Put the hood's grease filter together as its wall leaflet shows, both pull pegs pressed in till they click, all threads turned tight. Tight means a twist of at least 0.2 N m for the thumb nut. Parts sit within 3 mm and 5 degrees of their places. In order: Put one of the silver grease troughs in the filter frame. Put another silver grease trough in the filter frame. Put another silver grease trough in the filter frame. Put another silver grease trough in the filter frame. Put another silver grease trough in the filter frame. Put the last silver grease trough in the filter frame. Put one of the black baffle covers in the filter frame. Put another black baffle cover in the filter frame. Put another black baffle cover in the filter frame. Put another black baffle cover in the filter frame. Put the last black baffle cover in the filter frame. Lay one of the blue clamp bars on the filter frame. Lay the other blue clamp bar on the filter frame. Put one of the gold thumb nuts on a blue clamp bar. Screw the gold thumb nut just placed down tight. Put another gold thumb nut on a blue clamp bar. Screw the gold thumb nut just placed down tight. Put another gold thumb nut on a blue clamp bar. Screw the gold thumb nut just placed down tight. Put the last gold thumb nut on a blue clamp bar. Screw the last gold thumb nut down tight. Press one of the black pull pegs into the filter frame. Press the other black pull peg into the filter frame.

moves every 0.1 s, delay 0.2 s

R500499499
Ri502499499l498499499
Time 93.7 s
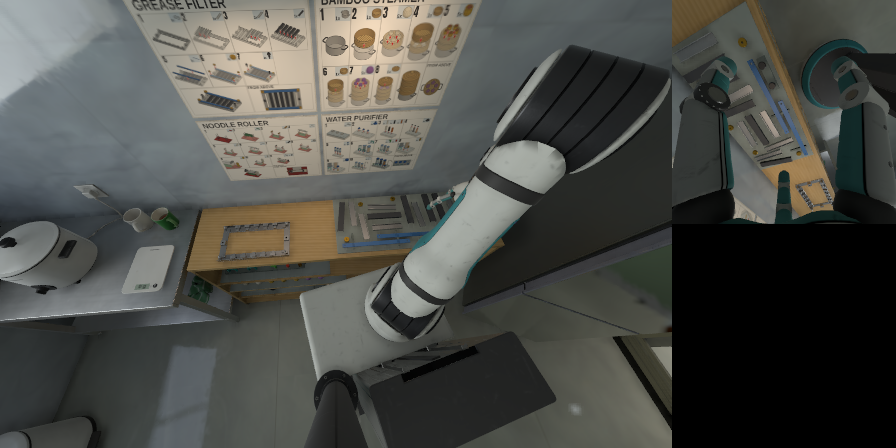C560 R610670356500600500404500472158t500410647i585472647m553573647r447573647l415472647e562537300

Ri510497495l490497495
Ri519494489l481494489
Ri518494489l482494489
Ri516495489l484495489
Ri512496491l488496491
hold
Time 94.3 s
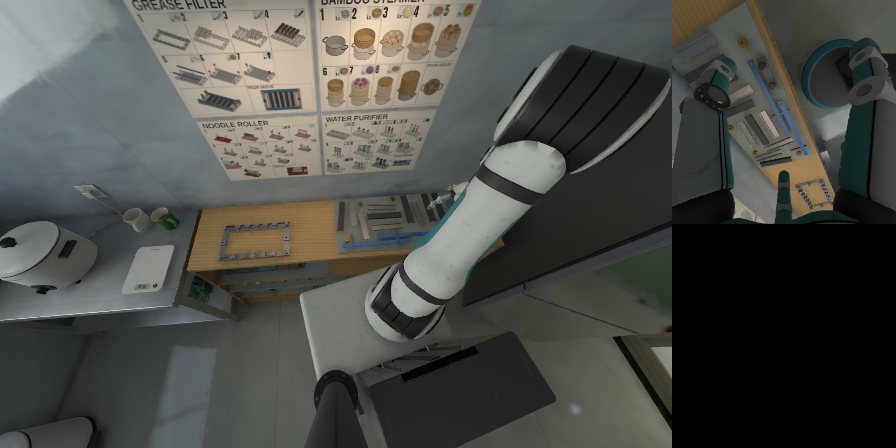C560 R610669356500600500404500472158t500410647i603466637m553573647r447573647l397466637e562537300

hold
R500499500500501500500
R502498502500507500500t500504500m498497500r502497500
R504496505500514500500t500507500m496494500r504494500
R509493509500526500500t500510500m494492500r506492500
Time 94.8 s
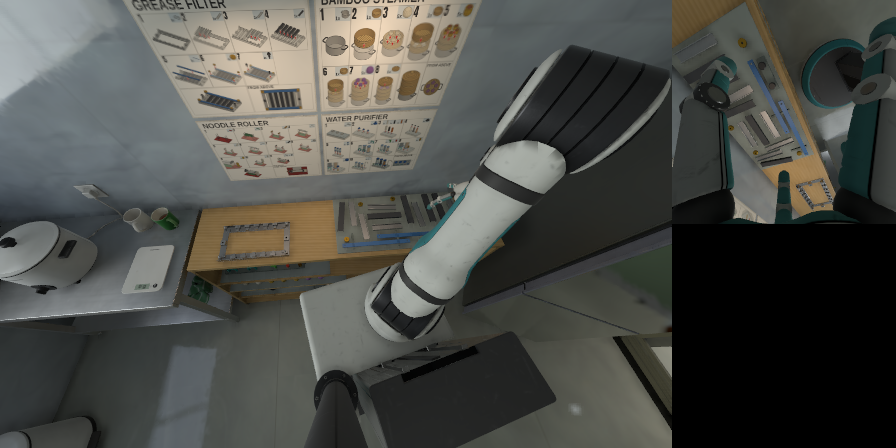C560 R611669357500600500403500476158t500411647i613463629m552572647r448572647l387463629e562537300

R513490514500537500500t500510500m494492500r506492500
R516489516500545500500t500509500m494492500r506492500
R517488517500548500500t500507500m494491500r506491500
R517487518500549500500t500505500m494491500r506491500
R517487518500550500500t500505500m494491500r506491500
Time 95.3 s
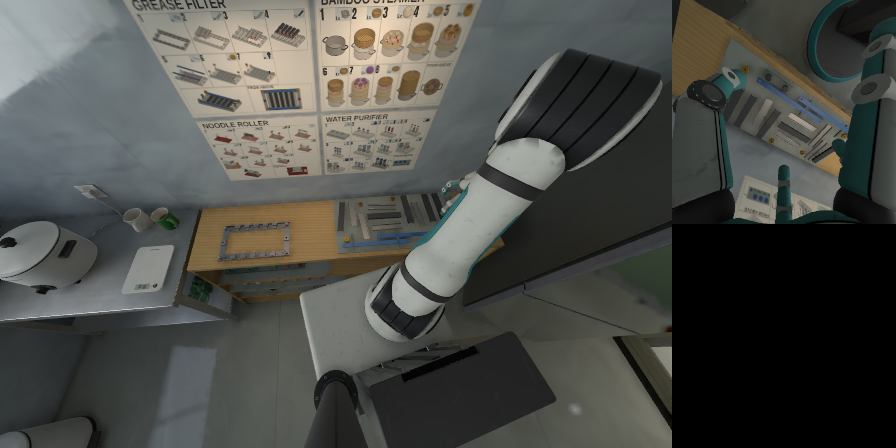C560 R618664364500600500410500543131t500426647i613463629m543559647r457559647l387463629e565539303

R517487518500550499500t500506500m493491500r507491500
R517488518500549499500t500507500m493491500r507491500
R516488517501547500500t500508500m493491500r507491500
R514489515501542500500t500508500m493491500r507491500
R510492510500532500500t500508500m493491500r507491500
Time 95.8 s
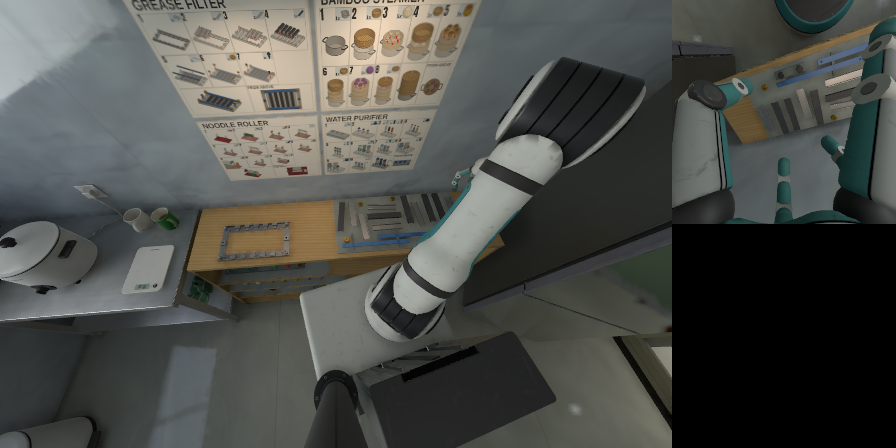C560 R628658374500600500479500598102t500436647i613463629m533546647r467546647l387463629e570543308

R506495506500520500500t500508500m493491500r507491500
R503497502500510500500t500509500m493490500r507490500
R500498500t500510500m493490500r507490500
R499499499t500510500m493490500r507490500
Rt500511500m493490500r507490500
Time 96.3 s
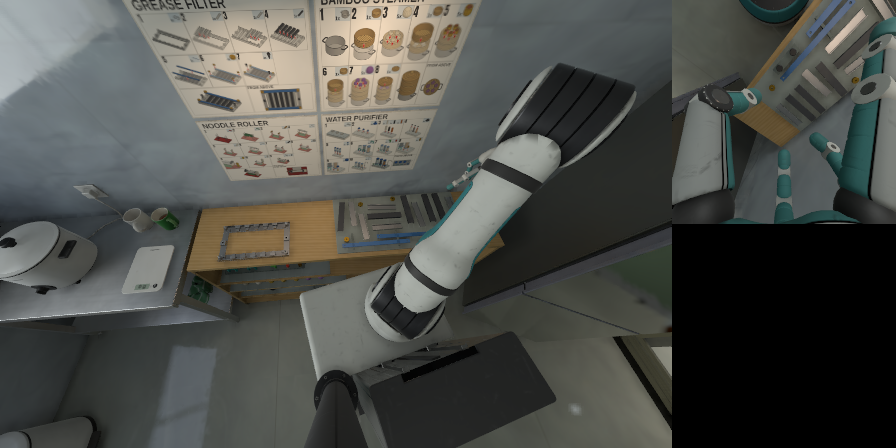C560 R631656377500600500514501599074t500448647i613463629m524533647r476533647l387463629e571545310

Rt500511499m496495499r504495499
Rt500511499m497496499r503496499
R499499498t500511500
R498498498t500506500m500499500r500499500
Rt500505498i499501501m496493498r505493498l501501501
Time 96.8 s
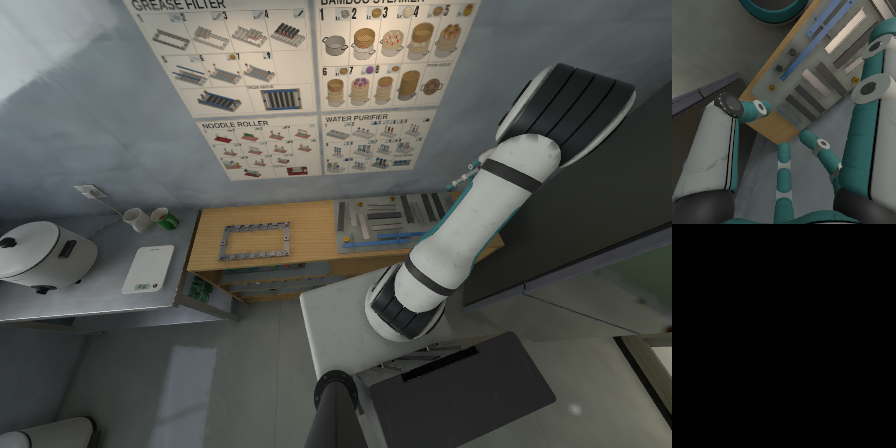C560 R631656378500600500514500599046t500465646i613463629m517523646r483523646l387463629e571545310

Rt500501500i500501500m500499500r500499500l500501500
Rt500503500i500500499l500500499
Rt500506498i498500501m497497498r502497498l502500501
R500501498t500501501i501499499m501501501r499502501l499499499
R500505498t500501500i501500500m499500500r501500500e500505499
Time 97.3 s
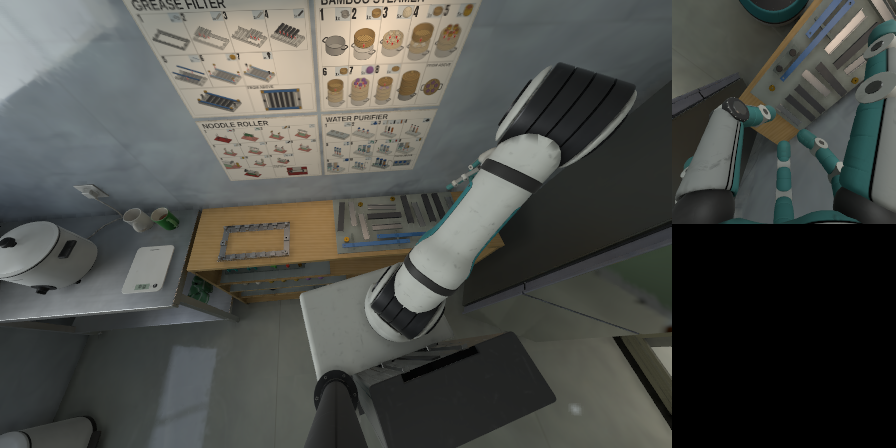C560 R631655377500600500514500599036t500473646i612464630m515520646r485520646l388464630e571545310

R499511499t500505498i498501502m497497498r503497498l502501502e499512499
R499517499t500500501i500500501m501502501r499501501l500500501e499518499
R499521499r498502501e500521500
R499526499t500497502i502499498e501523501
R499524499e500522501
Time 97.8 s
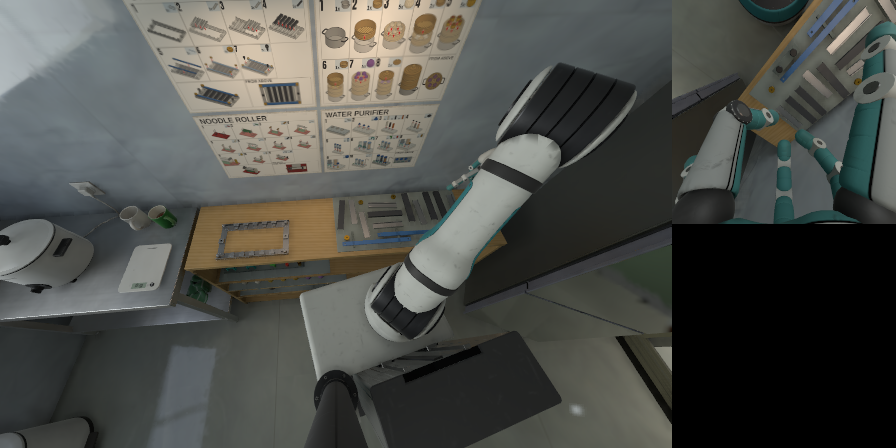C560 R631656377500600500514500599032t500475646i611464630m514519645r486519645l388464630e571544310

R499521499e500521500
R500519499e499520499
R500519499e500521500
R499519499e500520500
R499518499e499519499
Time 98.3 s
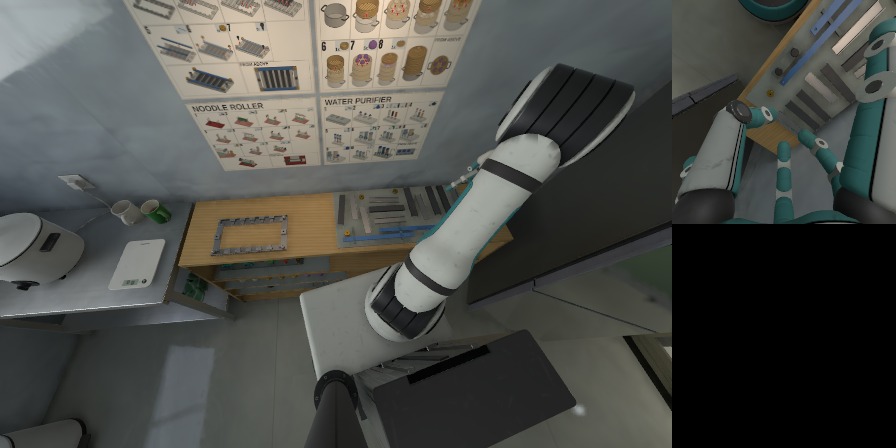C560 R631657377500600500514500599037t500473647i613463629m515522647r484522646l388463629e572545310

R499519499e499520499
R500520499e500521499
R499521499e500521500
R499519499e499520499
R499519499e499520499
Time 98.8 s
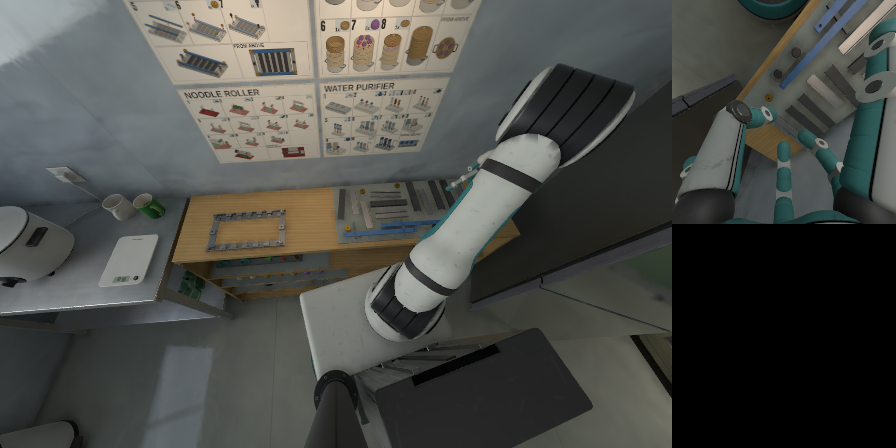C560 R631657377500600500514500599037t500473647i613463629m515522647r484522646l388463629e572545310

R500519499e499520499
R500516499e499519499
R499510499e498515498
Re498507498
R499500499
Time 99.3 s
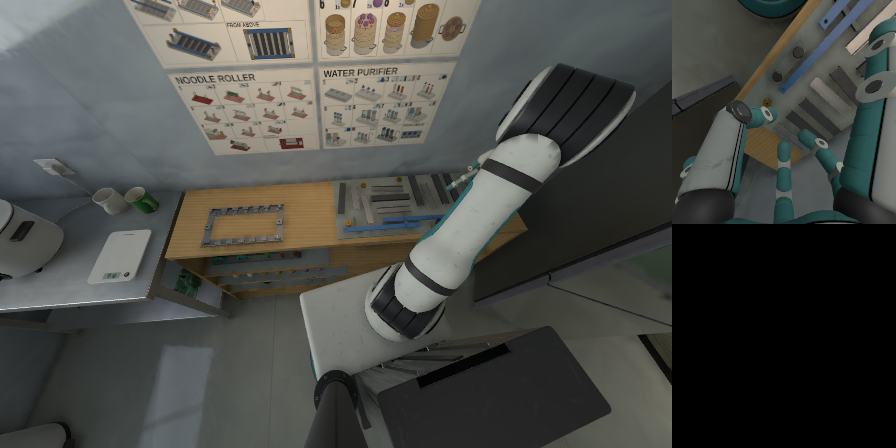C560 R631656377500600500514500599037t500473647i613463629m515522647r484522646l388463629e571545310

hold
hold
hold
R503504503500492500500
R508510508501483500500
R516519516501470500500
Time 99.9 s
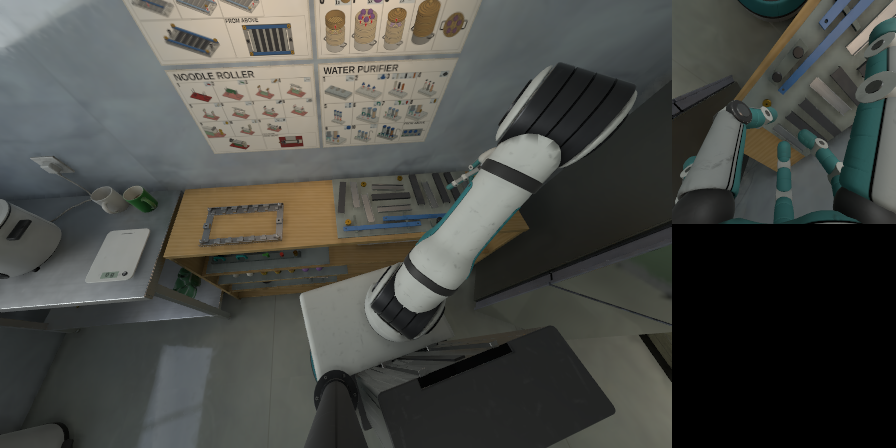C560 R631656377500600500512500599037t500473647i613463629m515522647r484522646l388463629e572545311

R522526522500458499500
R525531526500451499500
R526532528501448500500
R527532527501447500500
R527532527501447499500
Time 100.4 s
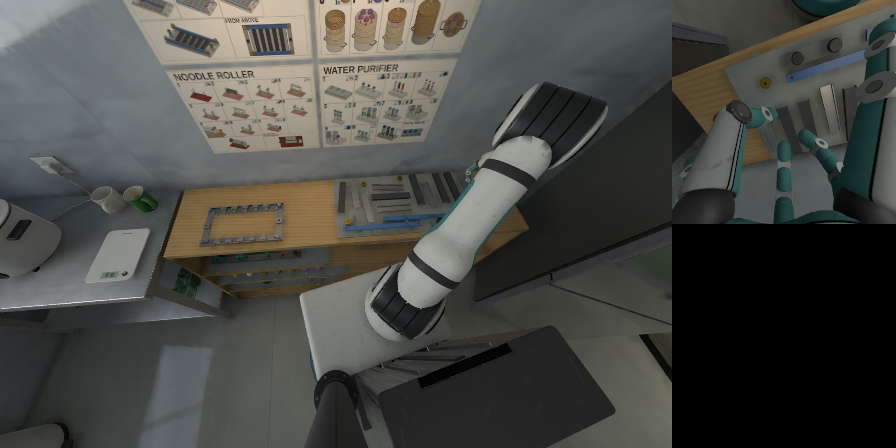C560 R640667387500600500454500589037t500473647i613463629m515522647r484522646l388463629e580556320

R526531526501449499500
R524528524501453499500
R518521518501465500500
R512513511501477500500
R506505505501489499500
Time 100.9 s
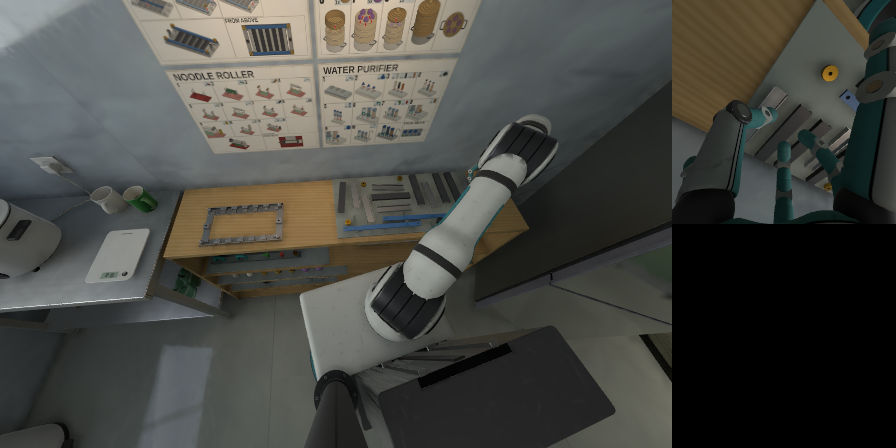C560 R654684401499600499401499514037t500473647i613463629m515522647r484522646l388463629e591582331

hold
hold
hold
R499506499
R498514499
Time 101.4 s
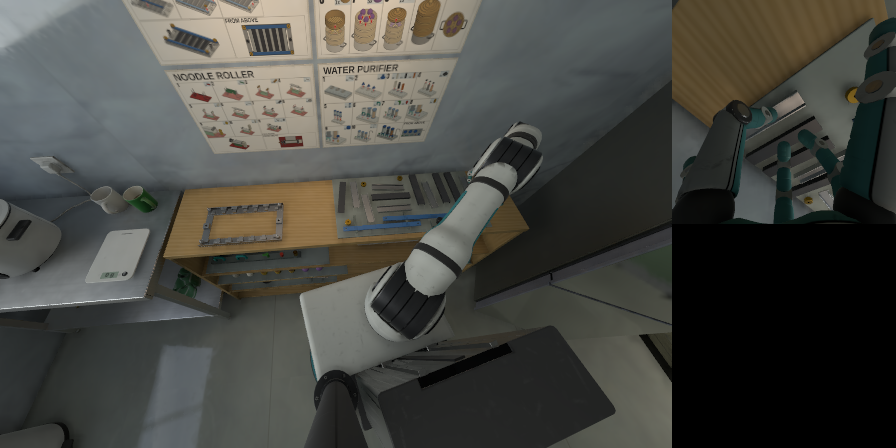C560 R657688404500600500400500493037t500473647i613463629m515522647r484522646l388463629e593589333

R497523499500502500500
R497526500
R497525500501502500500
R498518500
R499512498
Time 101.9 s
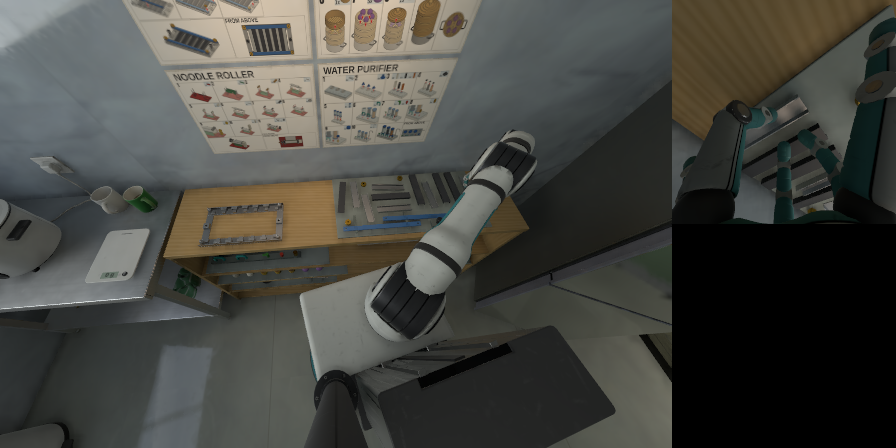C560 R656698405499600500400499495037t500473647i613463629m515522647r484522646l388463629e594596335

R500506498
R500503499
hold
R499500499
hold
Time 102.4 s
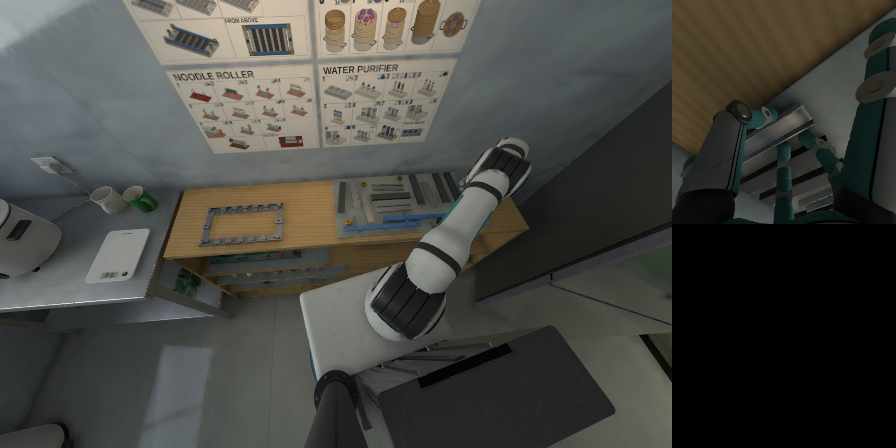C560 R657703405499600501400500496038t500473647i613463629m516522647r484522646l388463629e595598336

Rt500502500m499498500r501499500
Rt500505500m497495500r503496500
hold
Rt500505500m496495500r503496500
Rt500500499m496494499r500500499
Rt500503498m497497498r501498499
Rt500508496i498501502m495494496r504494497l502501502
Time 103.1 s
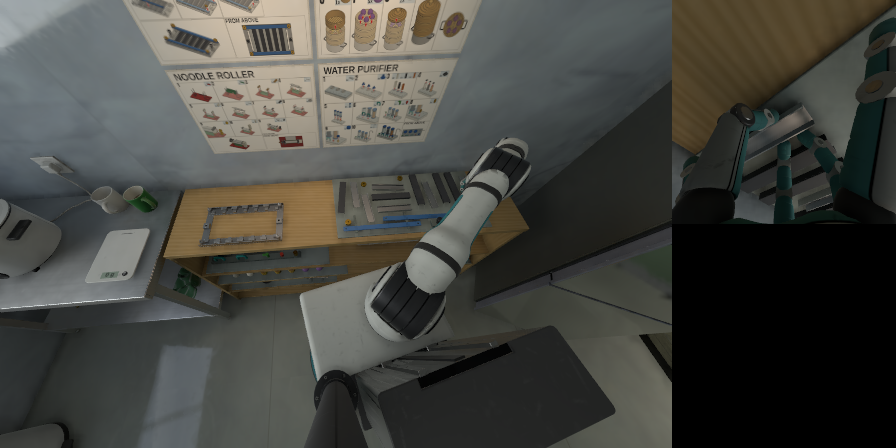C560 R656703405499600500400499496032t500477648i613463629m515520648r486520647l388463629e595598336

Rt500512495i494502505m493491495r506492496l506502505
Rt500512495m493490495r506491496
R500497499i494502505l506502505
R500492499i494502505m494490495r504491496l506502505
R499482499i494502505m496491496l506502505
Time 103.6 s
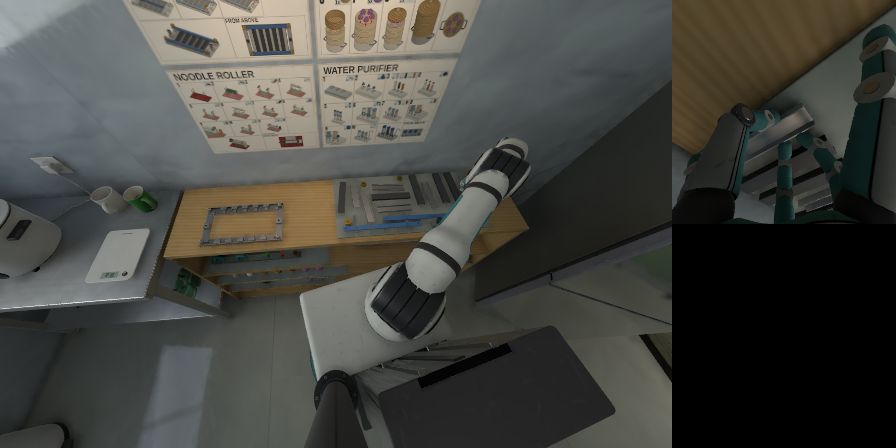C560 R656703405499600500400499496029t500478647i608465633m513519647r488519646l393465634e595598335

R499473499t500512494i494502504l506502504
R499466499i494502504m497491496r503491496l506502504
R499465498i494502504l507502504
R499472499i493502504l507502504
R500481499i493502504r503490495l506502503
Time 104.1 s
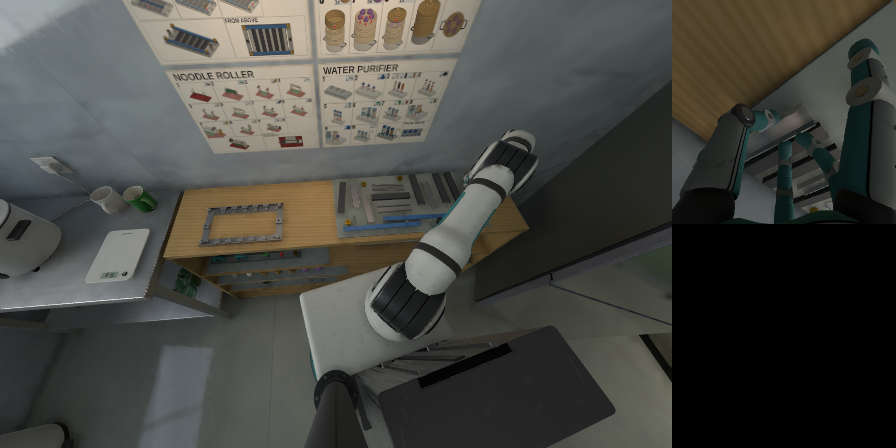C560 R656692405500600501400500496029t500478647i599468640m512519647r488519646l401468640e593589334

R500491499m498491496l505502503
Ri496502502l504502502
hold
hold
B500500499
